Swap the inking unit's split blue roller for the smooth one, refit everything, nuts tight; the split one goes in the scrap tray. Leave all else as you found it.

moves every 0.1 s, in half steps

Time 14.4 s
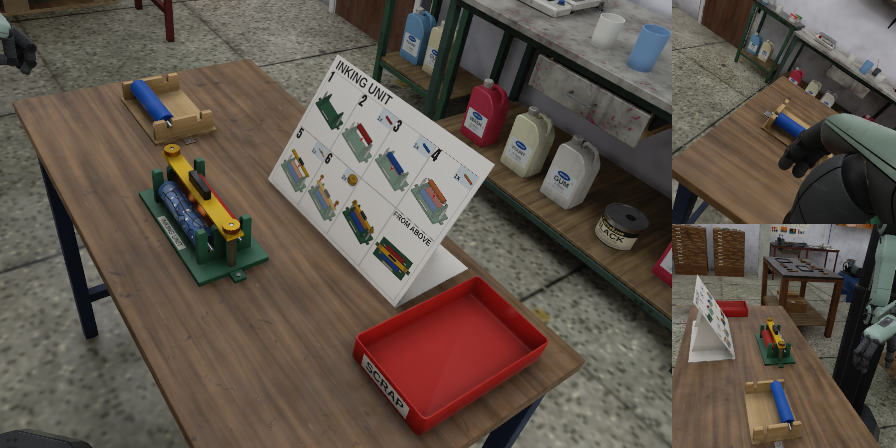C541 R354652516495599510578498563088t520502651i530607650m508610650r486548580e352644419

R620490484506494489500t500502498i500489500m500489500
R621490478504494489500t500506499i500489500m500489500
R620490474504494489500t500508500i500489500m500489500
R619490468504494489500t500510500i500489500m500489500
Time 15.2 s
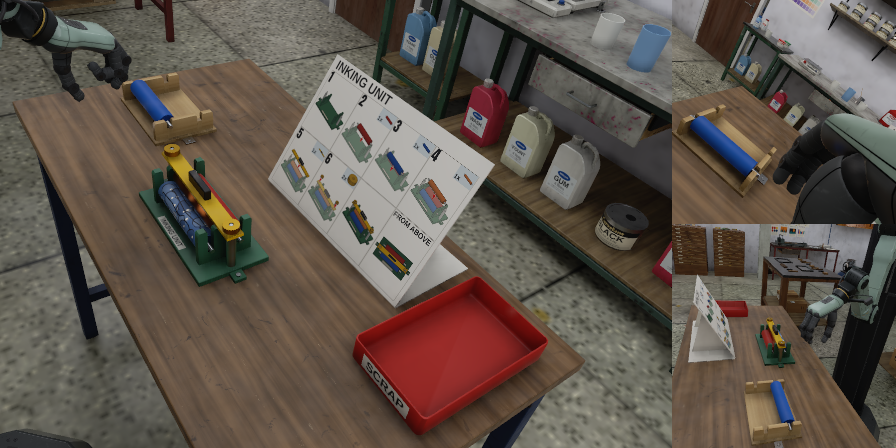C541 R407648504507598516570484570048t520519649i530586650m508587650r486548580e362647405

R603492446502494488500t500506499i500496499m500495499r500500499
R595492446502496488500t500500499i500499500m500499500
R584492450502496490500t500501500
R564494460500498492500t500507500i500498500m500498500
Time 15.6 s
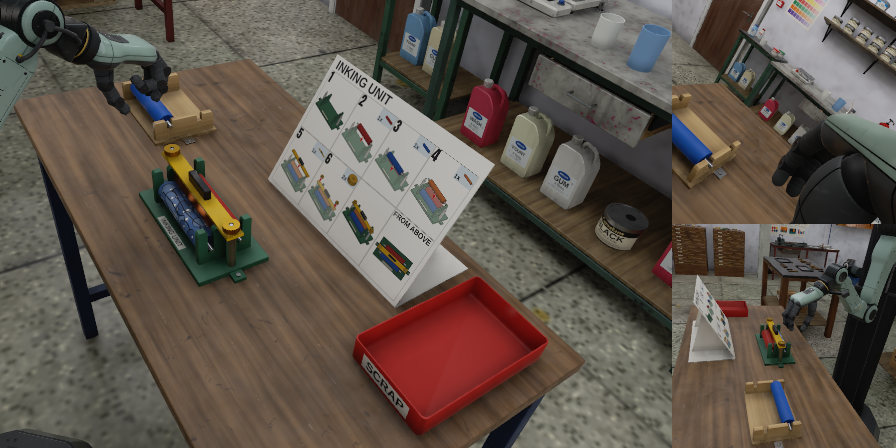C541 R428646493513597518565478573041t520524648i530584650m508584650r486548579e364647400

R543496472499498494500t502525495i499489498m500490497r500500497
R521498486t500501500i500501500m500501500r500500501
Rt499495501r500500501
R500500500i501507501
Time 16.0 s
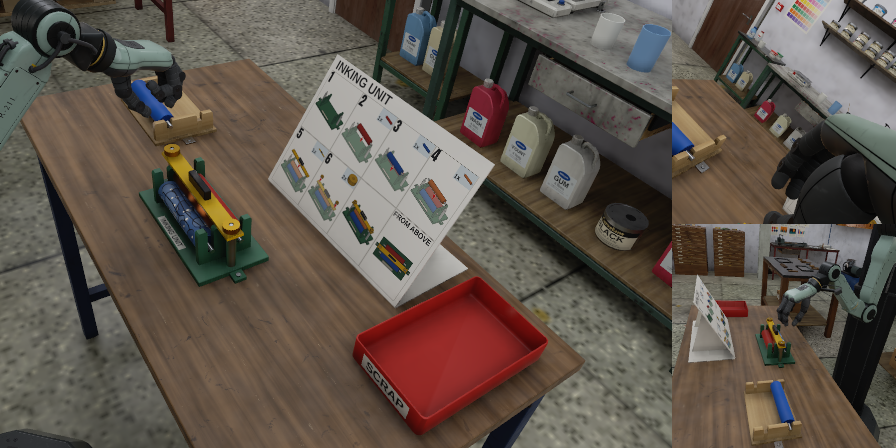C541 R435645489516597518564476573031t520532648i530582650m508582649r486548579e365647400

hold
Rt500499500
R500508500e500510500
R500524500e500526500
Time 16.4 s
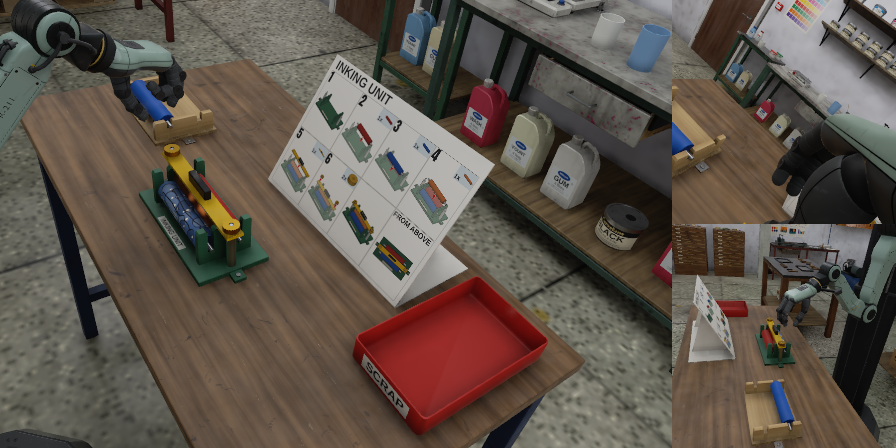C541 R435646489516597518564476573037t519528649i531584650m508584650r486548580e365648400

R500540500e498538500
R500544500e498542498
R500540500e500542500
R500528500e502534502
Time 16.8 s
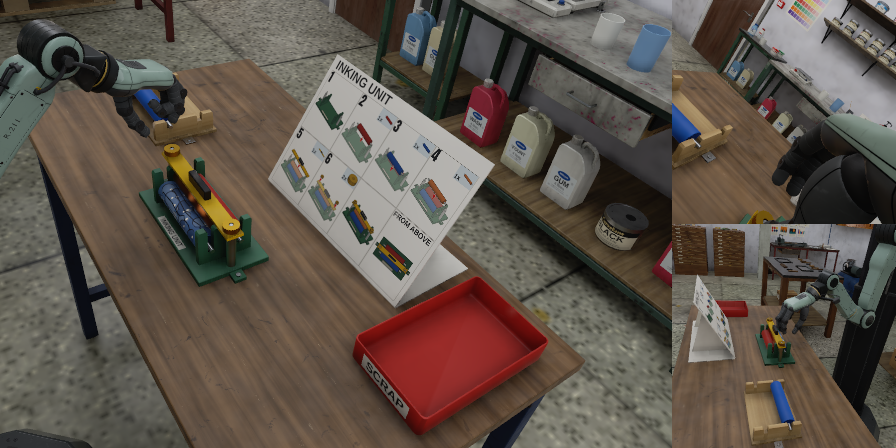C541 R435655489516597518564476573037t519528649i531584650m508585650r486548580e364656400

R500512500
hold
hold
hold
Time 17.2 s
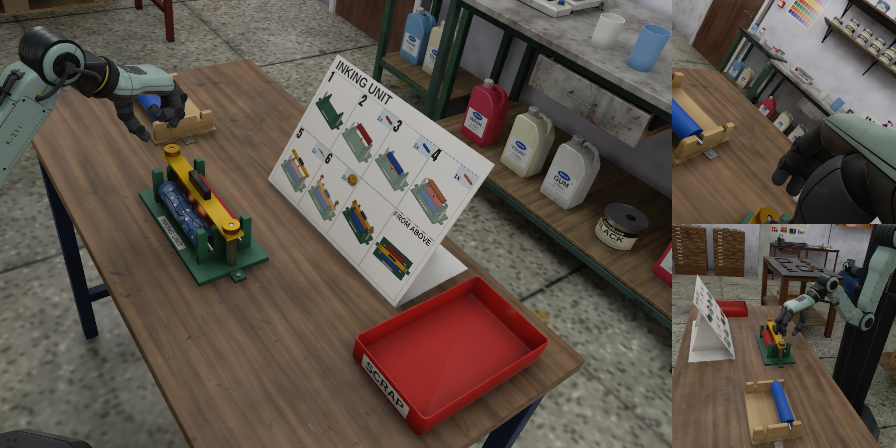C541 R435657489516597518564476573037t519528649i531584650m508585650r486548580e365658400

hold
R504504503499514504500
R505506503499530506500
R509508504496542509500
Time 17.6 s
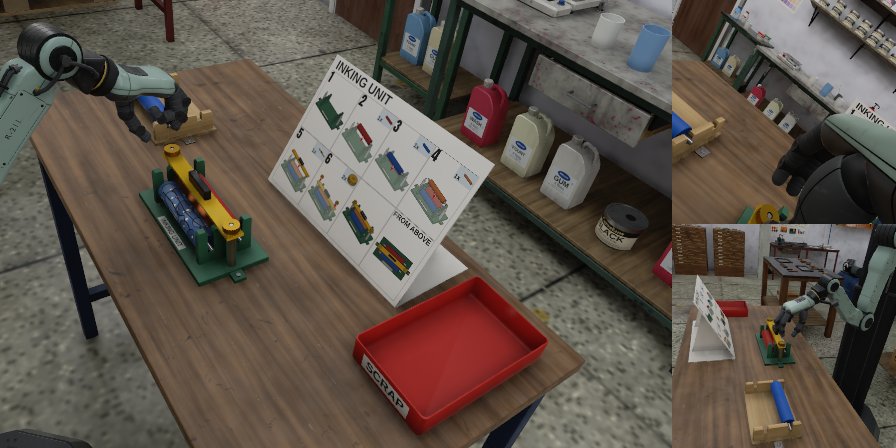C541 R435658489515598515575479563037t519528649i531584650m508585650r486548580e365658401

R513510505496550511500
R513512507496554511500
R513512507496556511500
R513510505495556513500
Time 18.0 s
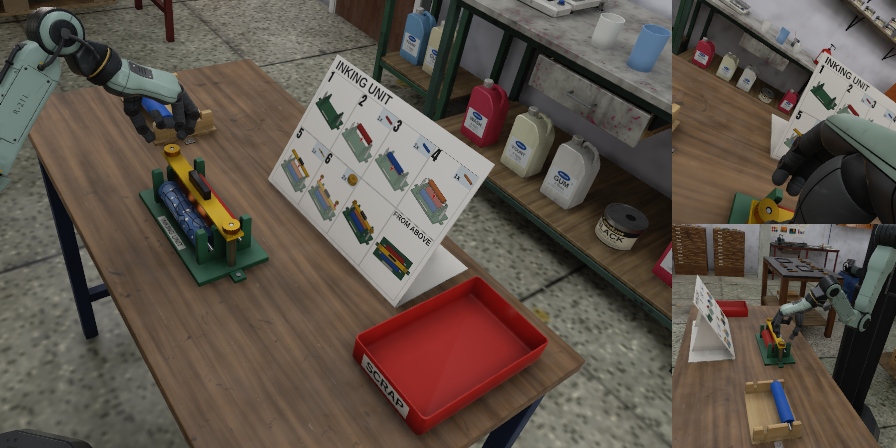C541 R438660490510599507595488527037t519528649i531584650m508585650r486548580e369657410

R513510505495554513500
R513510505496554511500
R513510505496552511500
R511508504496542509500
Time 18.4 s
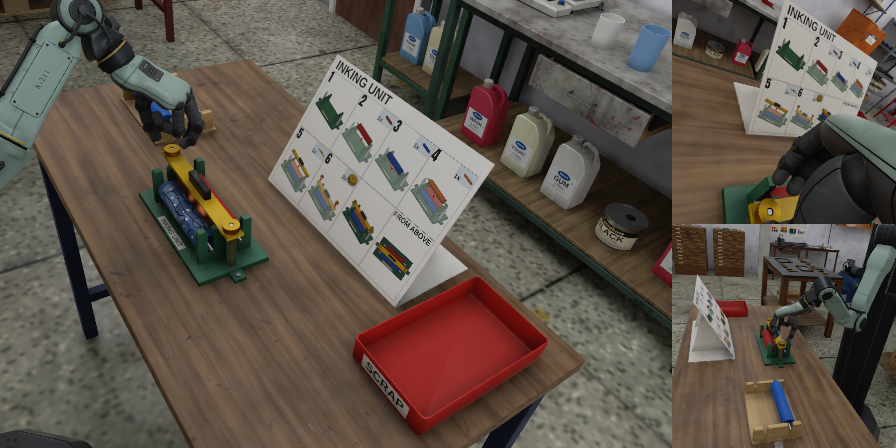C541 R441663490503600502599498488037t519528649i531584650m508585650r486548580e374653423

R510506502496530507500
R504502501497514504500
R500500500498504502500
hold
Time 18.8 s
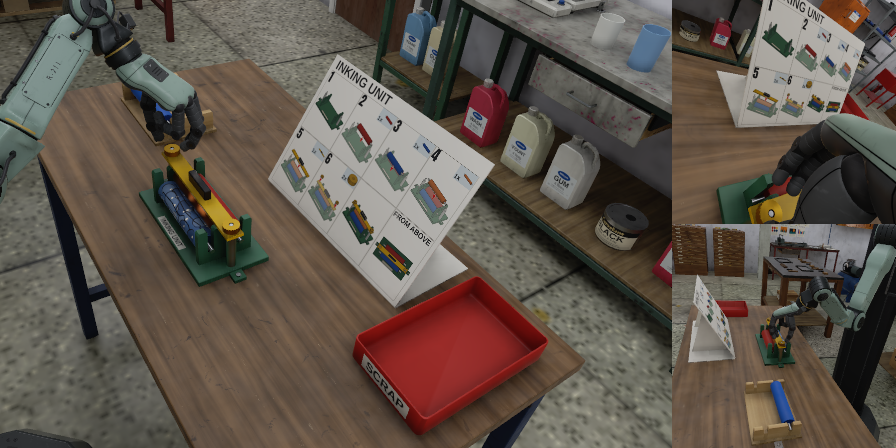C541 R441663491500600500597500478037t519528649i531584650m508585650r486548580e377651428

R500500500
R500500500500500500500
R496504497500506500500
R495510497500512500500
R494516499500510500500
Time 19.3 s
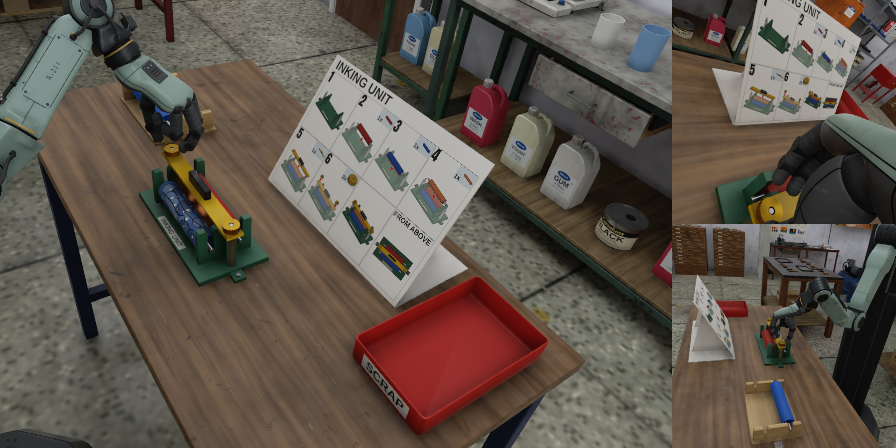C541 R441664490500600500596500473037t519528649i531584650m508585650r486548580e376650428

R498520500
R500524500
R500524500
R500516500
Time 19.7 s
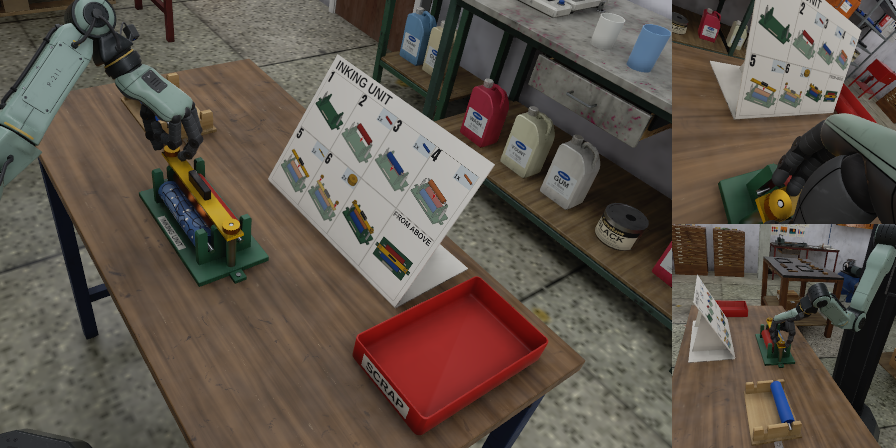C541 R441669490500600500596500472037t519528649i531584650m508584649r486548580e375651427

hold
hold
R498500502
R498496502t500502500i500498500
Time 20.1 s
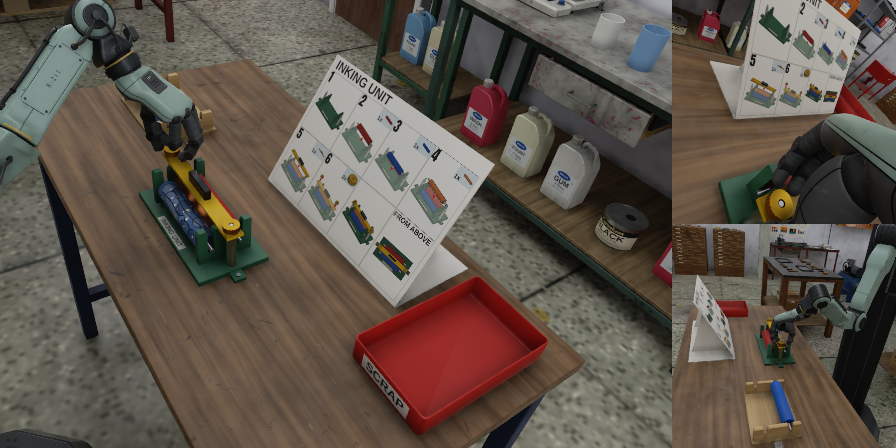C541 R441669490501600500596499472037t519528649i531584650m508584649r486548580e375651427

R498496500t500505500i500495500m500496501
R500496500
Rt500505500i500495500m500495500
Rt500504500i500495500m500494500
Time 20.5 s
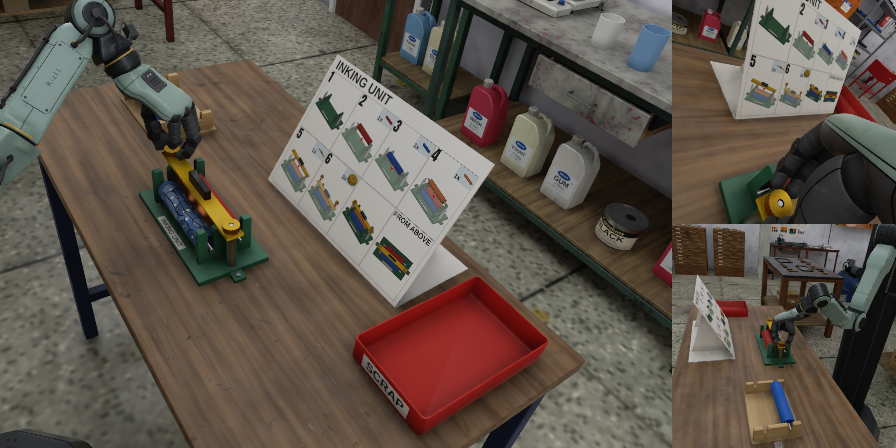C541 R440668490500600500596500472028t519533649i531579650m508581650r486548580e376651427

Rt500504500i500495500m500494500
Rt500499500i500495500m500495500
R500500498t501505499i500498499m500497499
Rt502516495i499493497m500493496r500500497
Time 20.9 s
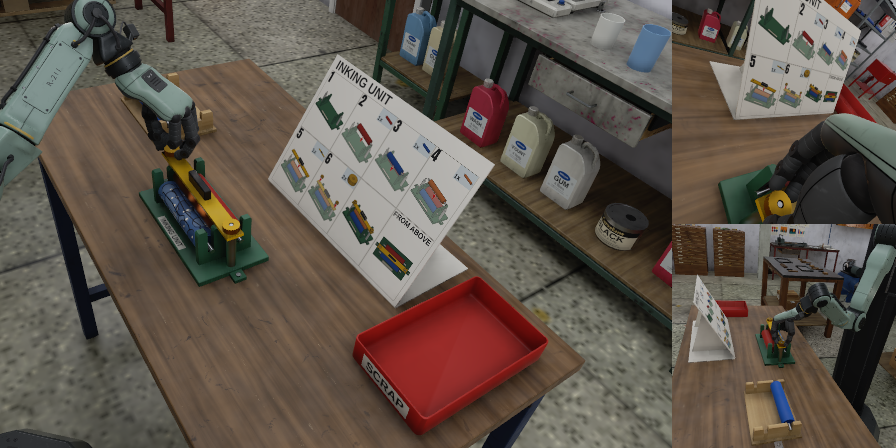C541 R441668490500600500596500472023t519533649i531575650m508576651r486548580e376651427

Rt503528491i498489496m500488494r500500496
R500500500500494500500t503530489i498487496m499487494
R500500500500464500500i498486496r500500497
R500500498502430500500r500500497
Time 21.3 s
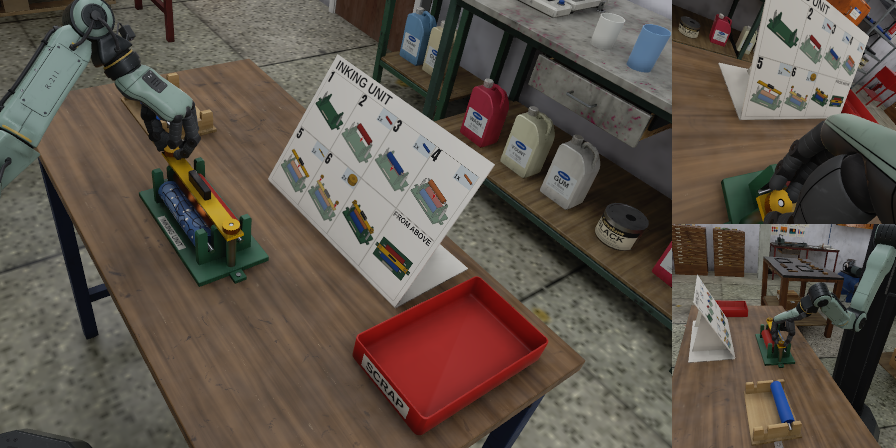C541 R440669490500600500599500483019t520537648i531575650m507575649r486549576e375652424

R500498498502418500500m500487495r500500497
R502498498500420500500t502528490r500501497
R502500500500422498500r500501497
R502500500502424498500
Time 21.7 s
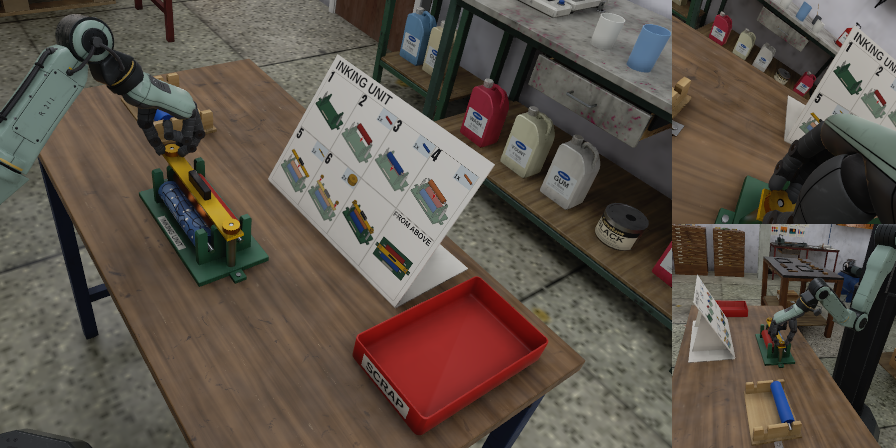C541 R440669490500600499590500543019t521536648i531575650m507575649r486549572e373656413

R502500498502424500500i497486495r500501497
R502500498502432500500t501520494i498490497m500491497
R502500500502460500500t500506499i499497499m500497499r500500501
Rt500499500i501500500m500501500
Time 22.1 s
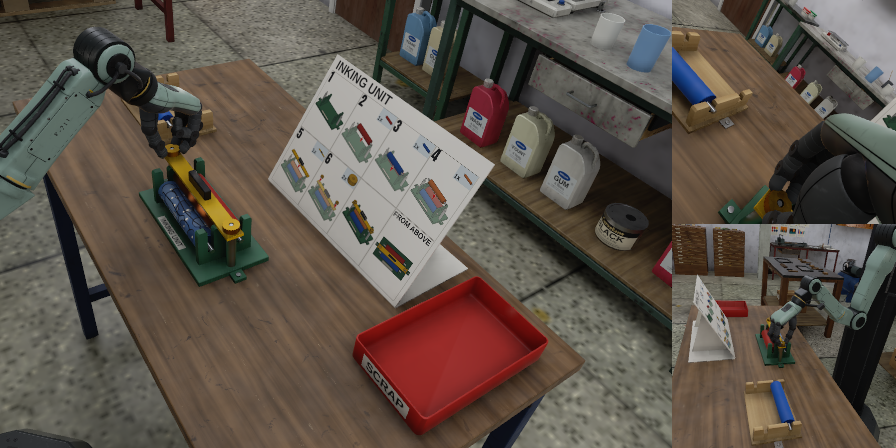C541 R441668490500600500562500578020t521536648i531575650m507575650r486550569e375656410

R505498505i500501500
R507496508i500501500m500501500
R505496507t499501499i500502500m500502500
R503498505500500500500t499501499i500504500m500504500
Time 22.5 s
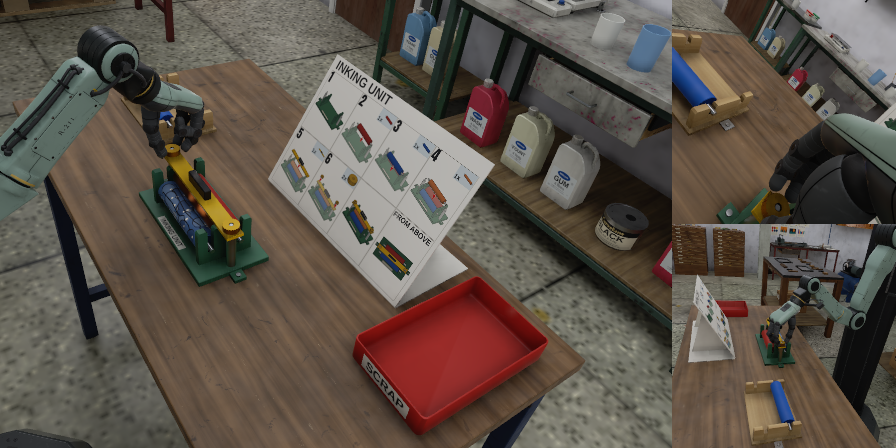C541 R441668491500600500562500579027t521530649i531576650m507576650r486550571e376656411

Rt499500499i500505500m500505500r500499503
Rt498501499r500499506
R506498501t498502499m501502500r500499506
R520500502t498503500m501501500r500500505
